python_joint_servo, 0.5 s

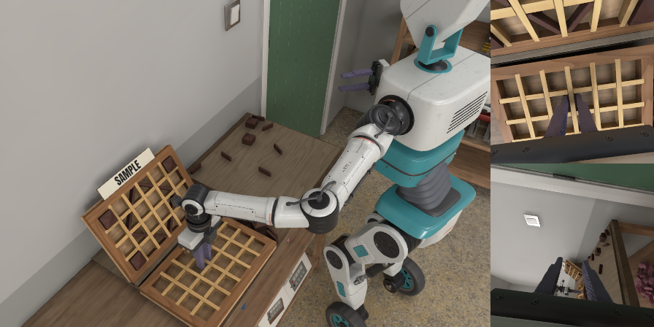R joints -5 46 -11 123 -61 35 -162, 420 -86 195, 42 91 0, 0 0 -100, 45. L joints 117 111 -119 74 -98 84 -16, 203 720 26, -1 0 -100, 31 -95 0, 20. Torso joints 329. Base. Camera -425 1073 1070, 57 -46 -68, -63 -78 0
right.servo_j([-0.095, 0.802, -0.197, 2.151, -1.069, 0.615, -2.821])
right.gripper.move(0.045)
left.servo_j([2.043, 1.940, -2.084, 1.294, -1.714, 1.467, -0.283])
left.gripper.move(0.020)
torso.move(0.329)
base.move(0.000, 0.000, 0.000)

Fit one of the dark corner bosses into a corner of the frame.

right.servo_j([-0.094, 0.803, -0.196, 2.152, -1.069, 0.615, -2.820])
left.servo_j([2.059, 1.968, -1.991, 1.357, -1.759, 1.571, -0.229])
